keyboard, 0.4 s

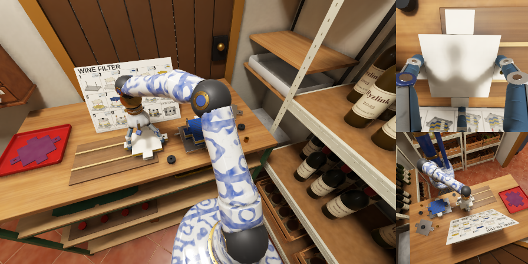R -240 551 469, 0 100 -4, -98 1 22, 142, tips 0 -84 146, 67 36 147, -68 39 146. Base. Camera 592, 0 74 67, 100 0 0

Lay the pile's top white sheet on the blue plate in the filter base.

> d1 r32 x14
